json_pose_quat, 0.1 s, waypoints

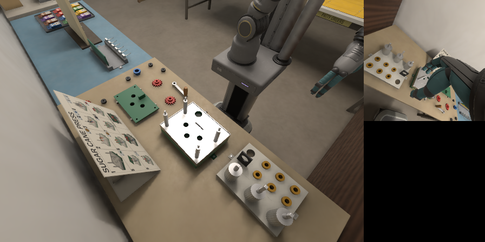R 294 366 384, 0 0 -100, 98 -22 0, 59, tips 13 3 104, 18 75 105, 3 75 105. Base. Camera 805 326 718, -38 -40 -83, -72 70 -1
{"arm": {"position": [0.294, 0.366, 0.384], "rotation": [0.002, -0.781, -0.625, 0.001], "gripper": 0.059, "thumb": [0.013, 0.003, 0.104], "index": [0.018, 0.075, 0.105], "middle": [0.003, 0.075, 0.105]}, "base": [0.000, 0.000, 0.000]}

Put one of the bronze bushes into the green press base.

{"arm": {"position": [0.308, 0.369, 0.366], "middle": [0.003, 0.076, 0.105]}}
